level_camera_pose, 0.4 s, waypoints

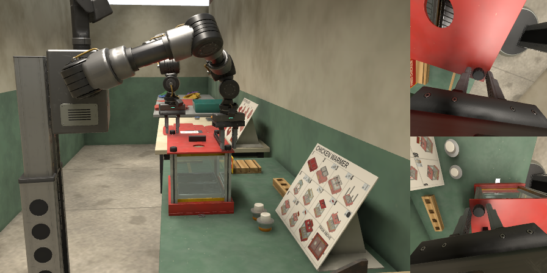R 85 308 1360, 0 100 0, -95 0 -30, 35. L -145 308 1660, 0 100 0, -97 0 -24, 34. Base. Camera 566, 0 20 98, 100 0 0
R521577590500600500405500470035 L464577665500600500403500476034 B500500500

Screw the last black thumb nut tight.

R521577590500600500462500408035 L464577665500600500457500410034
